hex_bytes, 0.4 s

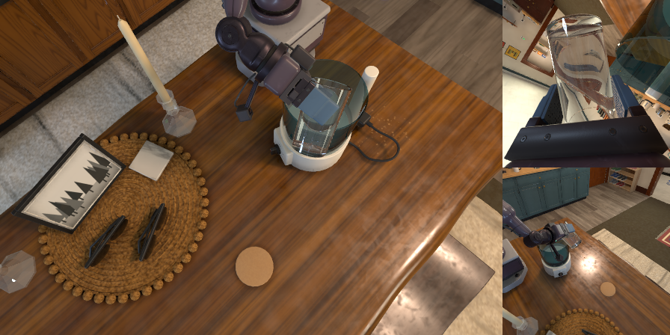R 90 437 272, 77 43 -48, 6 69 72, 70. Camera 743, -6 93 35, 100 6 0

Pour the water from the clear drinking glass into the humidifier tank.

81087284081A7E05795DA
